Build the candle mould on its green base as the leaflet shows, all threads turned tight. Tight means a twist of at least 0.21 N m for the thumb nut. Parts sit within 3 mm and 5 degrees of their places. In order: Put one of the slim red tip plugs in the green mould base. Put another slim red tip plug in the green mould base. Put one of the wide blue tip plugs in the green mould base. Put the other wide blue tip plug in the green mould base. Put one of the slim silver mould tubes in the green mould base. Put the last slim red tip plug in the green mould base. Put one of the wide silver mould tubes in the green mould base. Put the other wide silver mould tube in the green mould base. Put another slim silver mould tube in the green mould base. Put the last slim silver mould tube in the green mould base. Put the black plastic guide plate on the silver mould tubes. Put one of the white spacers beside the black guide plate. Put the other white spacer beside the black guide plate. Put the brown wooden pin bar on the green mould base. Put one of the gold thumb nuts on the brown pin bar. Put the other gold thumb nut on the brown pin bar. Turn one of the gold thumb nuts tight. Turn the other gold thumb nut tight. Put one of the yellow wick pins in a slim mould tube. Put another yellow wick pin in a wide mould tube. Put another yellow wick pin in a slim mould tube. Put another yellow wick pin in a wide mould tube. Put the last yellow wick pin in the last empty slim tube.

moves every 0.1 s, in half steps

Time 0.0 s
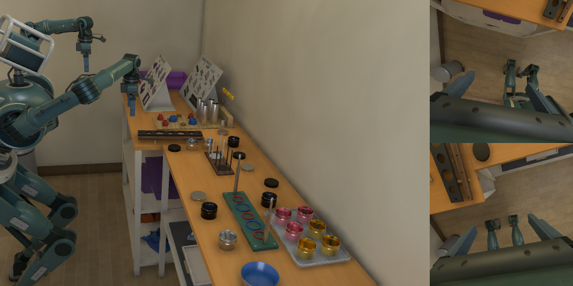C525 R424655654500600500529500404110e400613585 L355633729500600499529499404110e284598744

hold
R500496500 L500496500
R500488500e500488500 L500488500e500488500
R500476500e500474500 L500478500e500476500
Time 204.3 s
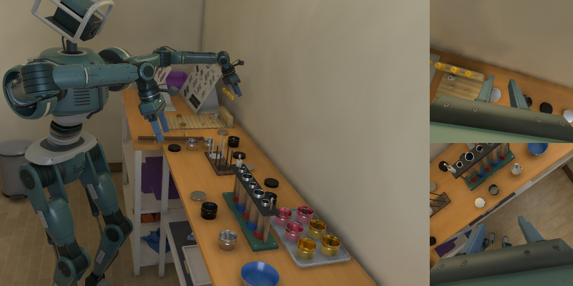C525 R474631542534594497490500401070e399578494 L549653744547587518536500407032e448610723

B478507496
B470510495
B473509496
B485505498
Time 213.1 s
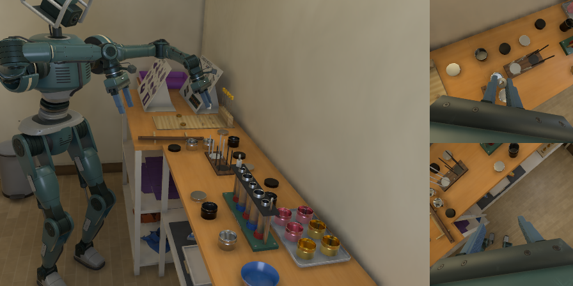C525 R433631595534594494482500402070e355578553 L511653685546587482464500407019e443607759

L485498389499514498500
L485498389498516501500e538492431
L485496389498516501500e536486423
L485496389500514500500
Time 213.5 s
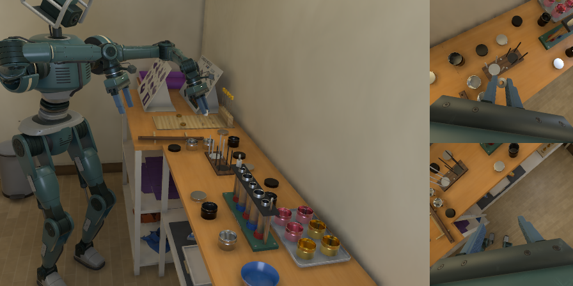C525 R433632595534594494482500402070e355579553 L508653660544587477453500412019e451605743

L483496390500514500500
L483496390500516500500
L485498389499516498500
L484498387499516498500e513494405
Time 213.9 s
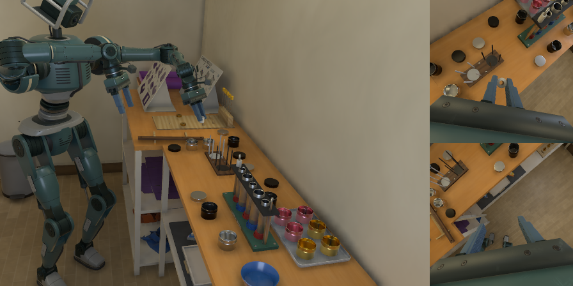C525 R433631595534594494482500402070e354579553 L505652635541587472443500418019e457605724

L483498390500516500500
L483496390500514500500
L485498391497514499500
L487496403497514499500
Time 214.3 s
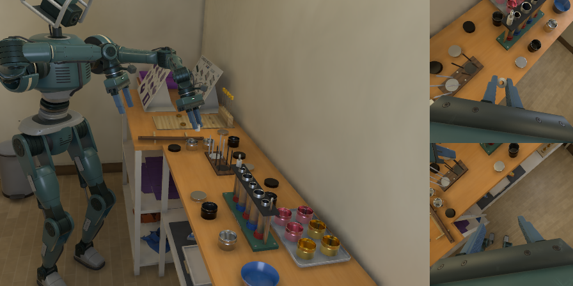C525 R433632595534594494482500402070e355578553 L501652610538587467434500425019e457605702

L488498426500510500500
L493498460
hold
hold
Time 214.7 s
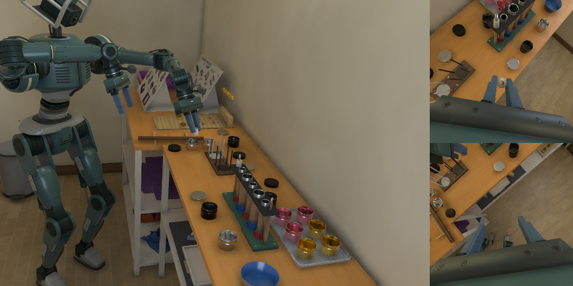C525 R433631595534594494482500402070e355578553 L500651603537587466432500427019e455605692

hold
B501499500
B507495500
B516487500
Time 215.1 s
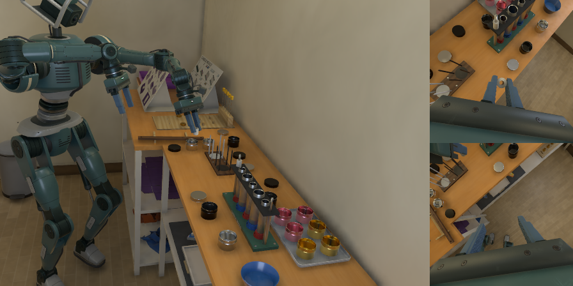C525 R434631593534594493482500402070e355578552 L501651601537587466432500427019e455605691

B525480500
B530476500
B529477500
B521483500
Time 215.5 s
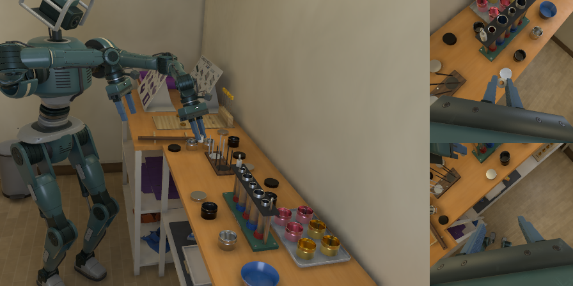C525 R440632577534594494482500402070e360578538 L506652585536587466432500427019e461605677

B511492500
B508495500
B518491500
B531484500
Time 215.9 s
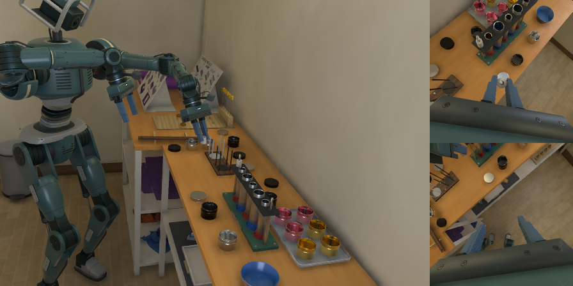C525 R442631572534594493482500402070e363578531 L509650580537586466432500427019e464605670

B537480500
L503504495 B534482500
B524488500
B511495500
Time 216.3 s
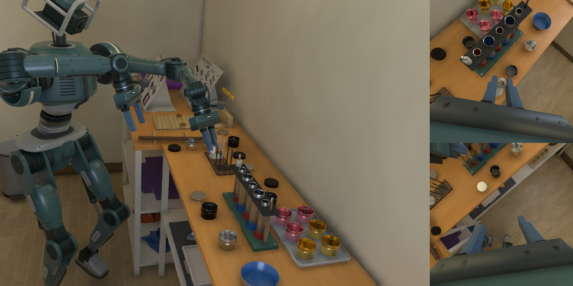C525 R451632558534594494482500402070e372578517 L518652566536587466432500427019e472605656

B511495500
B523491500
B536487500
B540485500
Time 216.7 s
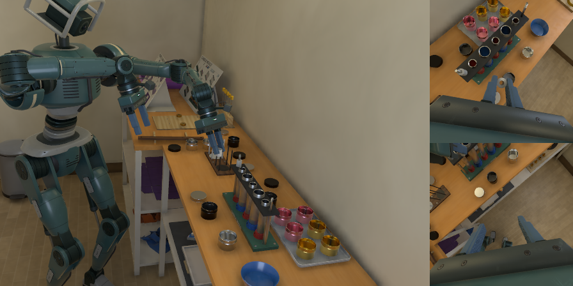C525 R458632549534594494482500402070e378578509 L525651557537587466432500427019e478605648

B533487500
B518493500
B509497500
B516495500
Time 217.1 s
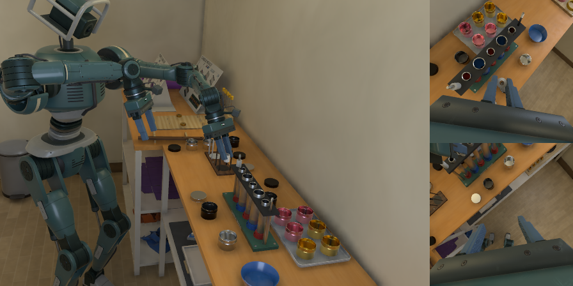C525 R463631542534594494482500402070e385578500 L530651550537587466432500427019e485605639

B530491500
B539488500
B538488500
B528492500
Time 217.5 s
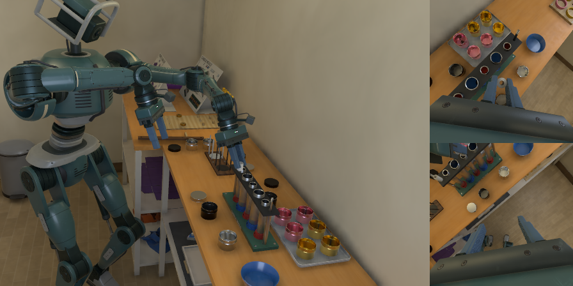C525 R475632529534594494482500402070e395578488 L542652537536587466432500427019e495605628

B513496500
B511497500
B522494500
B535490500
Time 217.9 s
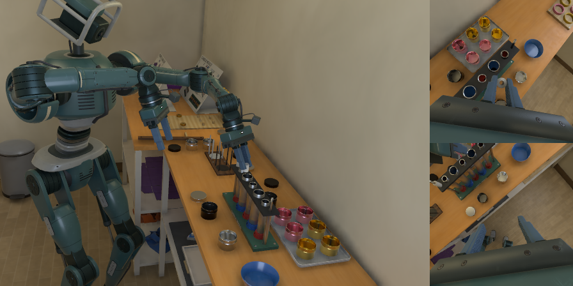C525 R480631524534594493482500402070e400578482 L547650531537586466432500427019e501605622

B540488500
B535489500
B522493500
B511496500
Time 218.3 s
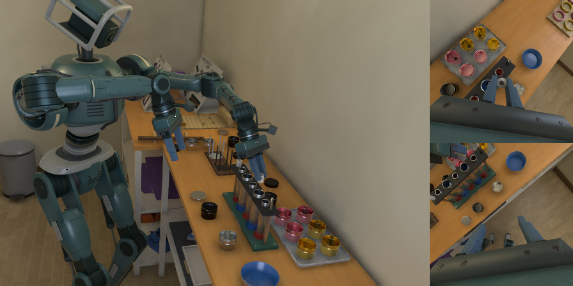C525 R490632512534594494482500402070e410578471 L556652520536587466432500427019e511605610

B514495500
B526490500
B537486500
B539485500
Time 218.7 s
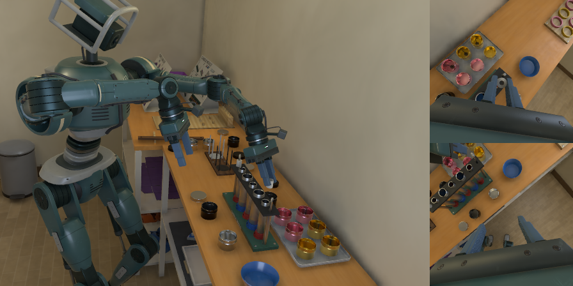C525 R497632502534594494482500402070e417578462 L564651510537587466432500427019e518605602

B531489500
B515495500
hold
hold
